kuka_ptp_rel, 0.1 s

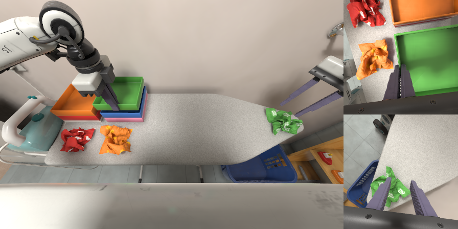R joints 122 80 -118 94 -75 91 68, 411 -452 1004, 0 17 -99, 82 57 10, 48. L joints 89 50 -80 112 -87 99 -28, 421 215 1000, 0 0 -100, 100 0 0, 3. Torso joints 384. Base. Head 0 55. Camera 142 0 1342, 57 0 -82, 0 -100 0

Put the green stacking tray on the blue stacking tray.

L: PTP_REL {A1 -0.17, A2 -0.08, A3 -0.08, A4 0.00, A5 -0.19, A6 -0.15, A7 0.05}
L: GRIP(0.0)
